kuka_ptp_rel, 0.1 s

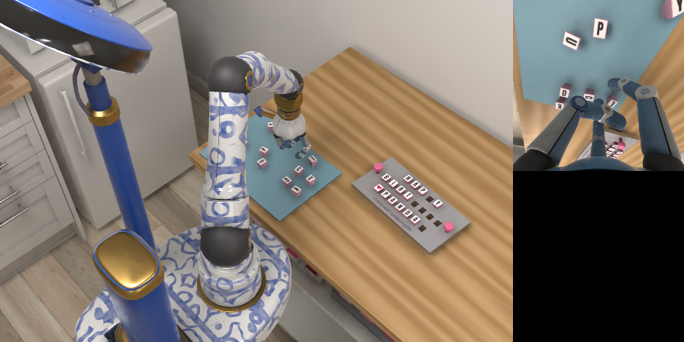R joints -46 36 -21 105 18 42 25, 460 230 69, 1 1 -100, 99 -17 0, 36, tips 0 29 102, 21 12 147, -21 12 147. Torso joints 581. Base. Camera -415 -717 1513, 40 50 -76, 75 -66 -5

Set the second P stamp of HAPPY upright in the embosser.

PTP_REL {A1 -1.26, A2 0.73, A3 1.51, A4 -1.03, A5 -1.14, A6 0.14, A7 -1.62}
GRIP(36.1)
